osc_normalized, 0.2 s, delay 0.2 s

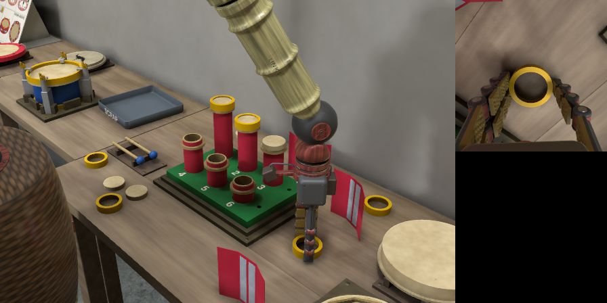R 609 -257 24, 0 0 -100, -60 -80 0, 60. Base. Camera 12 -890 732, 47 73 -50, 83 -55 -2

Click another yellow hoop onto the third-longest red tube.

[0.016, 0.050, 0.184, 0.002, 0.000, -0.007, 0.25, 0.000, 0.000, 0.000]
